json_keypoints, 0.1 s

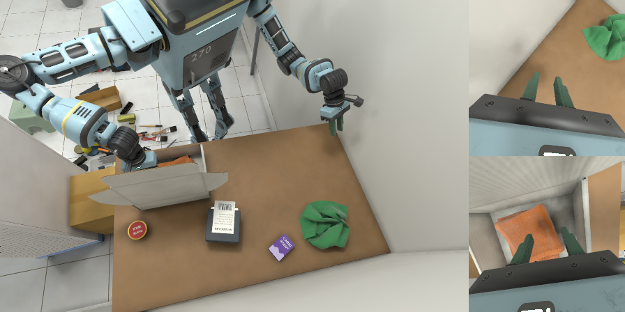R 318 -475 98, 28 -3 -96, -47 -88 -12, 55. L 647 194 148, 57 -3 -82, -7 -100 -1, 30. Base. Camera 709 -456 901, -29 31 -90, 66 75 4
{"right": {"points": [284.5, -471.4, 213.1, 336.1, -441.5, 102.4, 300.7, -507.5, 93.7]}, "left": {"points": [578.8, 198.3, 247.2, 645.0, 169.2, 148.2, 648.7, 219.0, 148.6]}, "base": [0.0, 0.0, 0.000]}

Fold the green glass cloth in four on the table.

{"right": {"points": [297.6, -449.1, 261.7, 346.3, -417.0, 149.2, 308.9, -488.8, 142.0]}, "left": {"points": [578.9, 198.6, 246.6, 645.0, 169.5, 147.6, 648.7, 219.3, 148.0]}, "base": [0.0, 0.1, 0.000]}
